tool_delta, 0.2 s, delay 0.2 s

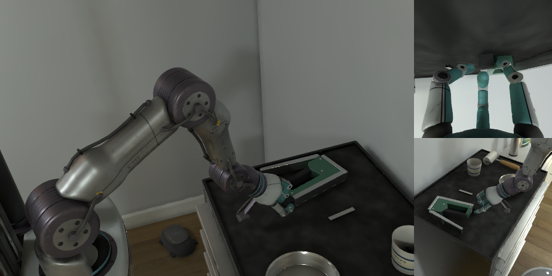R 111 797 855, 59 71 38, -7 -43 90, 33, tips 0 -23 121, 29 16 131, 12 -7 99. Camera 837, -6 57 82, 99 11 0

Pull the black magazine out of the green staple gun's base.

R488509477514512544501t500498501i499500500m500500500
